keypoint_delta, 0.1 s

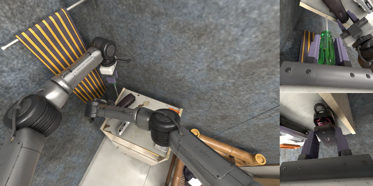R -143 711 303, 37 86 35, -69 0 72, 36. L -135 545 400, 4 99 -12, -13 -12 -98, 28. Base. Head -10 60. Camera 767, 0 87 50, 100 0 0

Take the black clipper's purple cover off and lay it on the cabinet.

R500500500494500507506500494 L484501506517504531512496476
